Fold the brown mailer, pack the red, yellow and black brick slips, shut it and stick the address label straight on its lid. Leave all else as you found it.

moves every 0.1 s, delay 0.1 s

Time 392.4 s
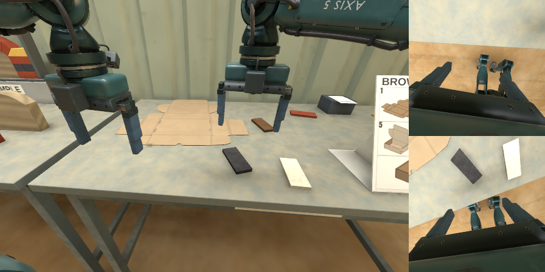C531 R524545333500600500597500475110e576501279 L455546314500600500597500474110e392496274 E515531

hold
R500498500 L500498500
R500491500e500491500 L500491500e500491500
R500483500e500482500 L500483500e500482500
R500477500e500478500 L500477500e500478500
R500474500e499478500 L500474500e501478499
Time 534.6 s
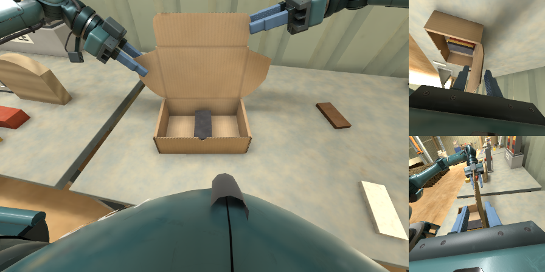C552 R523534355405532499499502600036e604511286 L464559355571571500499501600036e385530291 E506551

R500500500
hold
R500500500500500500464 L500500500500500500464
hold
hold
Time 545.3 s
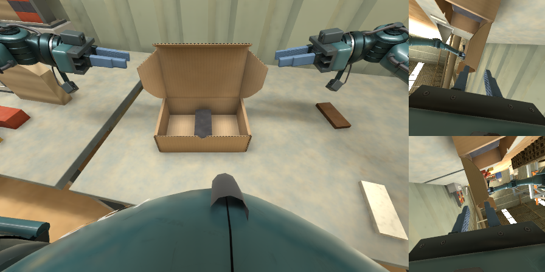C552 R544553354401513501499494400034e612554283 L456552353599513503496506600034e378541283 E506551

R492511513505487511500 L507510512505513489500
R495506506502494505500 L504505506503506495500
hold
L500499499500500500500
R500500500500500499500
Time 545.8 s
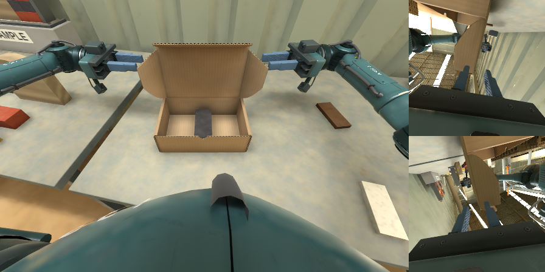C552 R541556359401500485515500401034e601557292 L458556358599500488512499599034e385545292 E506551

hold
R497500498500499500521 L504500499500502500521
R489500494501496500500 L513500496500506500500
R482500492501492500535 L519500495501509500531
R480500492500490500500 L521500494501510500500
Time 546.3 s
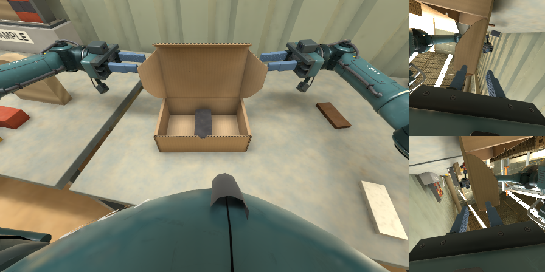C552 R538556357402500481519501402048e598556293 L462556357598500481519499598053e388545296 E506551

R480501493500490500519 L520500493500510500515
R481500492500491500500 L520500492500509500500
R481500493500494499500 L520500493500506500500
R480500496500497500500 L520500496
R482501496502499500482 L518501497502501500481
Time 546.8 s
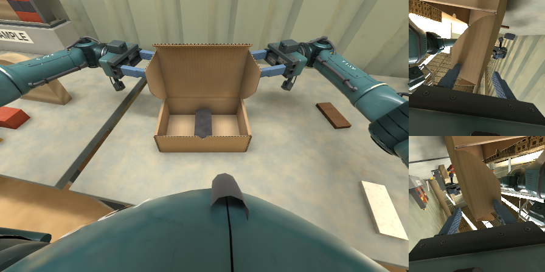C552 R527556353406501466534501406072e590556298 L473556353594500466534499594072e395546301 E506551

R488502494506500500500 L511502493506500500500
R496503488510501500476 L505503487510500501470
R501507479513501500500e527505484 L500507479513500501500
R502511475514500500500 L499511476515500500500
R501514477516500500500 L499513477516500500500
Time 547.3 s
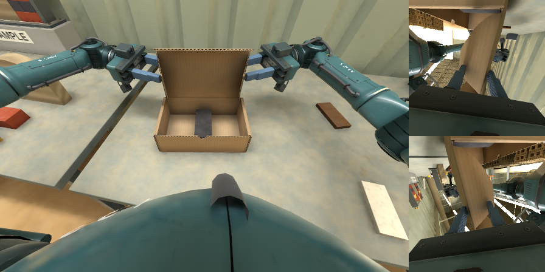C552 R524558346406506466534516408043e600559292 L477558345594506467534483592043e389546296 E506551

R500515479517500500500 L499516479516500501500
R500517482517500499500 L500518481517500501500
R500519484517500499500 L500519483517500501500e489498487
R500520486517500500500 L500521486516500501500
R501520489515497498503 L499521489514503503503
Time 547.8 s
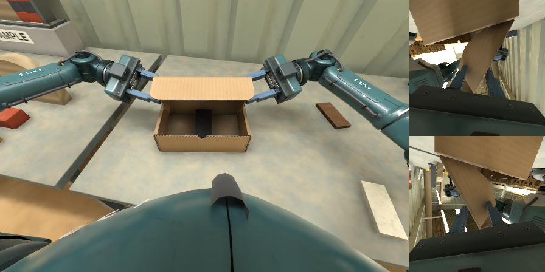C552 R524567335406517470534546418043e608564283 L476566335594516471533453582043e382547288 E506551

R503518493509491493500 L497519493509510508500
R506515493505486489516 L494516492505515511517
R509514485504484487500 L491515485503516513500
R510511481503486489500 L491512480503513511500
R506505488501492494500 L495507487502507506500
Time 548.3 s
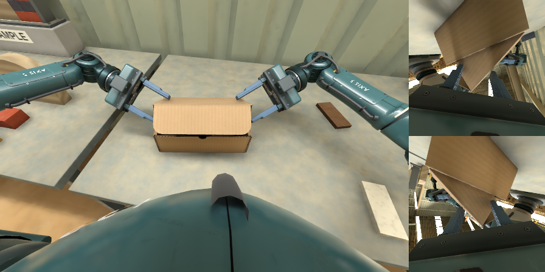C552 R527575328418536455558551436062e606560286 L473575328582536455557449564062e384545291 E506551

R502502497500498498500
L499501501499501501500
R500500500
hold
R504497498 L496497499
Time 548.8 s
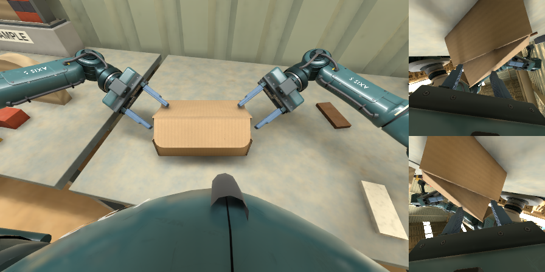C552 R528576326421539452562549439062e606560286 L472576326579539452561450561062e385545292 E506551

R513490494 L485490495
R524482493500502499518 L473483496501500501508
R535475501499504496500e517482490 L464479508504500502500
R530468510496508491500e513473495 L471481525509499504500
R503461514490516482500 L494489544517499509500
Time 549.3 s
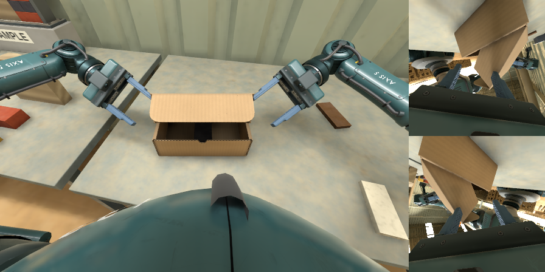C552 R540567326421542456561546435079e614552282 L460569328578543455562449559070e381541287 E506551

R478459511485521474500 L516497555522501514500
R463464505483521472500 L531502553522505516500
R455471500483521472500 L540506546521509517500e548479542
R451478496483520471500 L547511537518512518500e555478539
R449486496483520470500 L551515529516515518500
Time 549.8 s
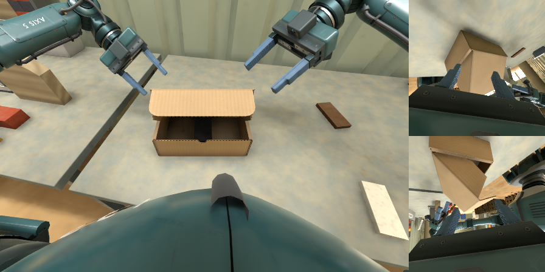C552 R524547329434568468540496409080e604530292 L473568354559576471580450532070e404532308 E506551

R447496499484520469500 L554520520514517517500
R453506501487518472500 L549527512512515514500
R470513501493513481500 L534538503508510509500
R485516501497507490500 L520545495505506505500
R495510501499503496500e494497501 L510540490
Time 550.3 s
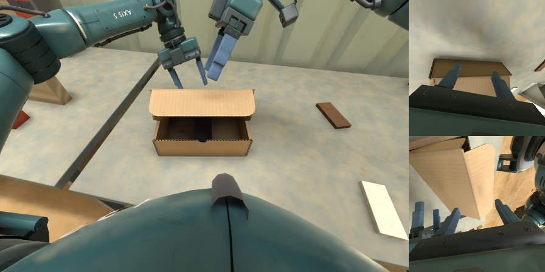C552 R501549328462586467501464407080e580518301 L496584361531592477595468501070e428534318 E506551

L503527489
L500513493500500500500
R500500500
hold
hold
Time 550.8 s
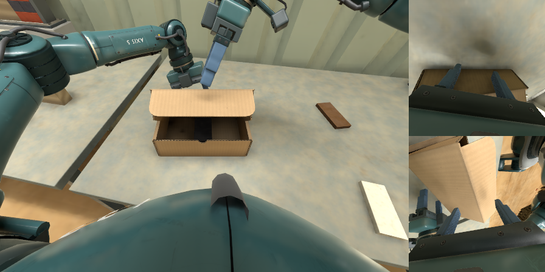C552 R501551329463587467499464407080e580517301 L497594357530593477595469499070e426537318 E506551

R500513491503500500500 L500500496
R500526483507500500500 L500500493500499500500
R501528485516500500500 L500499495
R501526490524500500500
R500523496523500500500
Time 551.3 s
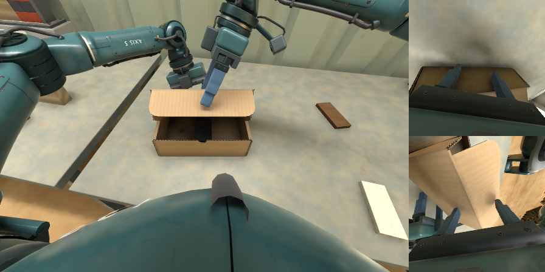C552 R501561323463591484499482402080e590518298 L497594355530593478595469500070e424537317 E506551

R500520502518500500500 L500501500
R500517506511500500500
R500514508505500499500
R500513510501500500500
R501512510499500500500
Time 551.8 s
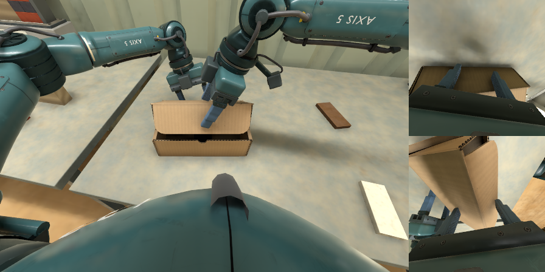C552 R501571325463593506500506400080e592519297 L497594355530593478595469500070e424537317 E506551

R501512507500500499500
R500512502503500499500
R500511499503500500500 L500500499
R500511497501500500500
R500513494498500500500
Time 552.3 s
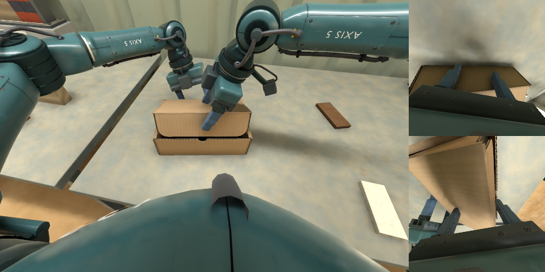C552 R501575326463592509500510400080e593521297 L497594356530593478595469500070e424537317 E506551

R500514491495500500500e500504501
R500514491489500500500
R500512493483500500500
R500509495484499500500
R500506496489499500500
